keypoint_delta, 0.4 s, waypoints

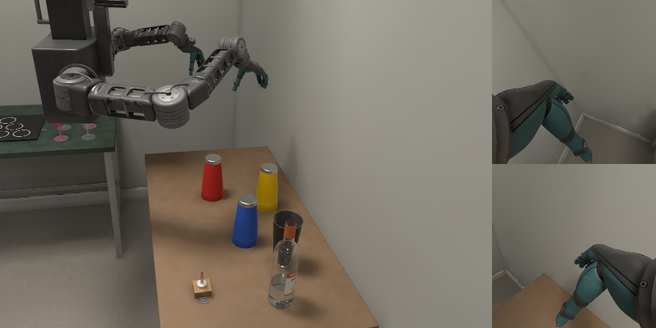R 40 541 1556, -9 95 29, 86 -7 51, 96, tips 15 -12 123, 21 106 124, 4 106 125, -13 107 122. L -196 621 1969, 14 99 -3, -44 3 -90, 96, tips 15 12 123, 21 -106 124, 4 -106 125, -13 -107 122. Base. Camera 956, 3 50 87, 100 -6 0

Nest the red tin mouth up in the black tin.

R504561462439425596456464561t500500500 L500500500 B500500500
